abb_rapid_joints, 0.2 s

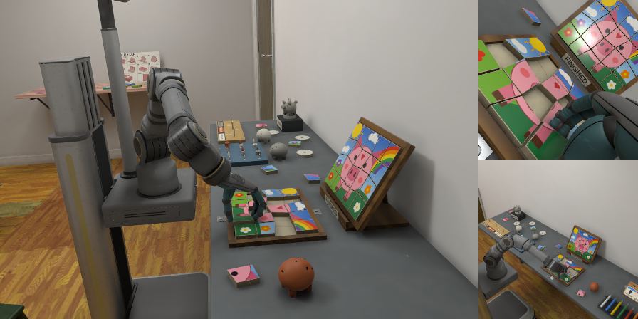R joints 59 33 -18 78 50 72 -98, 308 -420 30, 0 1 -100, 99 12 0, 41, tips 13 10 105, 20 64 105, 5 64 105. Torso joints 349. Base. Camera 259 -1147 420, 6 94 -33, 100 -8 -5
MoveAbsJ [59.3,33.2,-18.3,78.1,49.7,72.1,-98.3], vmax, fine, tool0;
g_MoveTo 41.0;
Set_thumb [13.4,10.5,104.8];
Set_index [19.8,64.0,105.4];
Set_middle [4.7,64.2,105.4];
Set_torso [348.7];
Set_base [0.0,0.0,0.0];

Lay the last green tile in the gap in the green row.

MoveAbsJ [59.2,32.8,-18.4,77.5,49.3,72.9,-97.5], vmax, fine, tool0;
g_MoveTo 48.9;
Set_thumb [13.4,5.0,104.8];
Set_index [19.8,70.1,105.4];
Set_middle [4.7,71.8,105.5];
Set_base [-0.1,0.1,0.0];
